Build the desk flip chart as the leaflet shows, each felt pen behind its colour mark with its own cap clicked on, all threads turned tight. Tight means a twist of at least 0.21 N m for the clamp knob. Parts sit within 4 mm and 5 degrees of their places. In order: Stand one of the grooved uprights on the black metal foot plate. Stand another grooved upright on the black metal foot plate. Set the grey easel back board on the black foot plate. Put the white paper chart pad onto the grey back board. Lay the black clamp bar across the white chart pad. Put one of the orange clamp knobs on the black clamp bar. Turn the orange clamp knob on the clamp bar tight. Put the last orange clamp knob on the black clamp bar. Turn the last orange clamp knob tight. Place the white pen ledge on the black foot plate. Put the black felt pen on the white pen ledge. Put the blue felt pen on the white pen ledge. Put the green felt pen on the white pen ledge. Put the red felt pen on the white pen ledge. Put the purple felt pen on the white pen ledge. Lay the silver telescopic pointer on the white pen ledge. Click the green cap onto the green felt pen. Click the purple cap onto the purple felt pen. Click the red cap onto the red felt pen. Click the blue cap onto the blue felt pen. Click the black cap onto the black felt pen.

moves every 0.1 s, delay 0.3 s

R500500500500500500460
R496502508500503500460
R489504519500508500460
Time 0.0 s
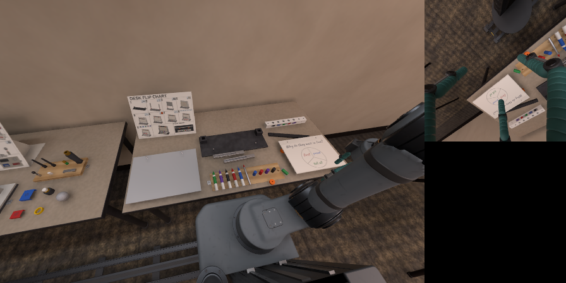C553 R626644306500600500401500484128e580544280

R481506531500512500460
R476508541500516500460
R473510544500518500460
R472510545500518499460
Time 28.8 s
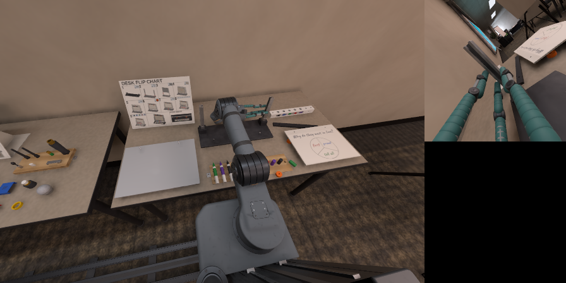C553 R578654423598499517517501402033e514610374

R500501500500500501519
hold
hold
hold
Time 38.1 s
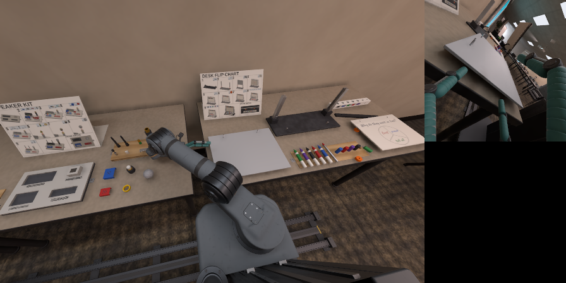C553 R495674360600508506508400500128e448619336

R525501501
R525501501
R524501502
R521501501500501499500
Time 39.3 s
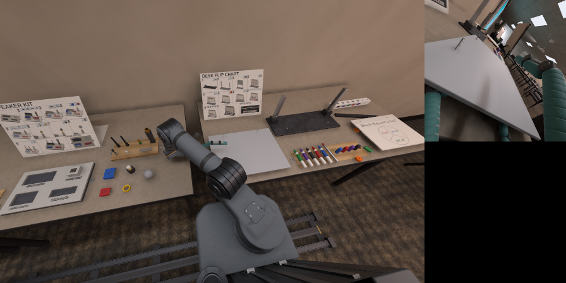C553 R515674362600505507506400496115e455615344

R497499509500498501500
R497500509500498501479
R497500509501498501500
R498500509501498501481
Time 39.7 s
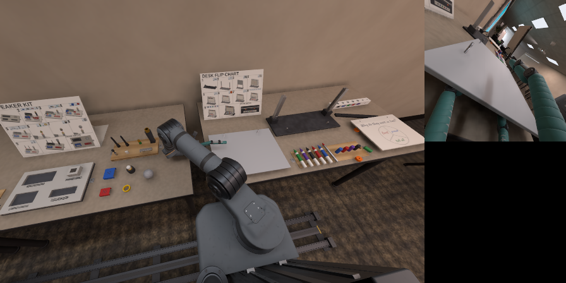C553 R513674366599505510506400497083e456615344

R498501509500498501500
R498501508500498501479
R498500508500498501500
R498500509499498501482
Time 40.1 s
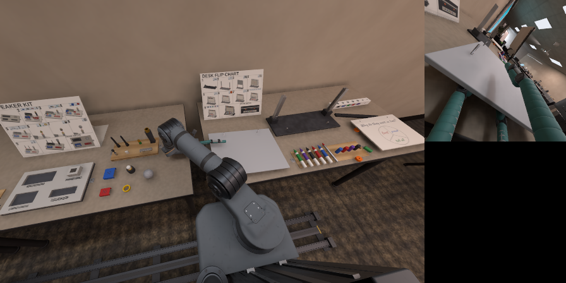C553 R512674370599507512508400497062e456615345

R498500509499498500500
R499500509499498500462
R499501509498497501500
R499501508
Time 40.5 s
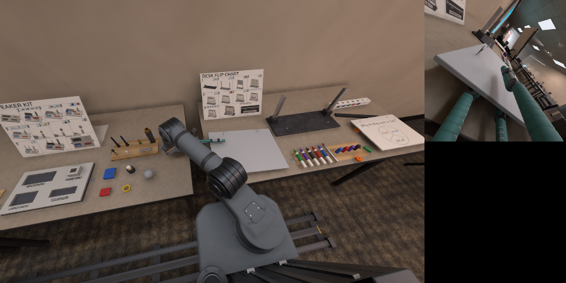C553 R511675374598509515509400498035e457615346

R499500505
R500500502500499500500
hold
hold
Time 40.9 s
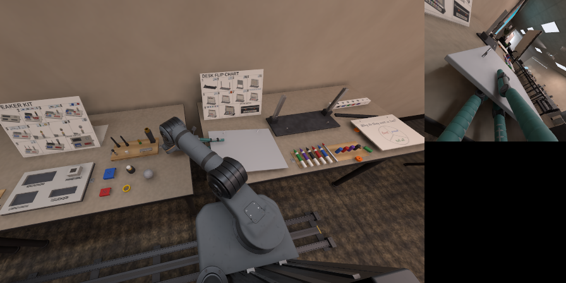C553 R511675378598510517510401501016e458615347

hold
R499493504505498500500
R499485508511497499500
R498480512515497499500
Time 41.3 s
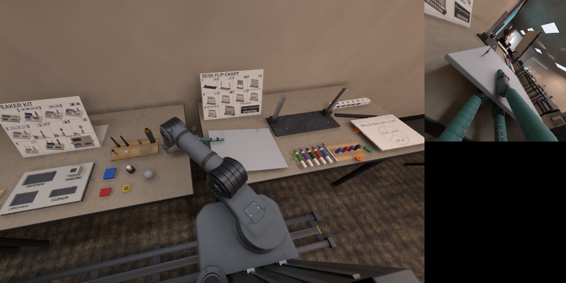C553 R511675378598510518510400501015e458615346

R498478512517498498500
R498479512516499498500
R498481510515500498500
R499479507516500499500
